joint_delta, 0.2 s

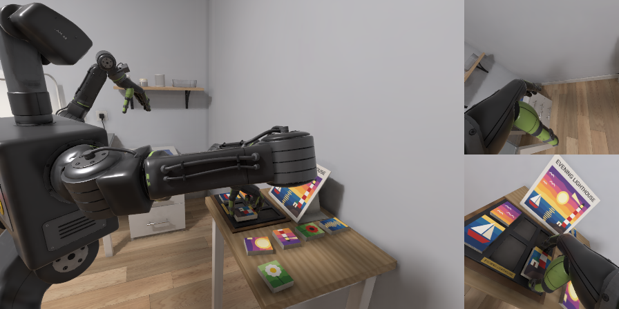R joints 107 54 -118 125 54 -83 110, 450 -252 39, 0 1 -100, 84 -55 -1, 66, tips 15 6 125, 24 87 126, 6 87 125, -10 43 56, -22 42 51. L joints 81 52 -26 99 65 -116 26, 476 349 306, 0 0 -100, -100 0 0, 96, tips 15 12 123, 21 -106 124, 4 -106 125, -13 -107 122, -28 -104 102. Torso joints 294. Base. Camera -131 -610 447, 78 55 -30, 59 -81 3

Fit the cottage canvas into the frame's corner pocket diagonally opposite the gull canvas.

R493498496498488504500485t500512500i500496500m500492499r500500500l500500500 B500500500
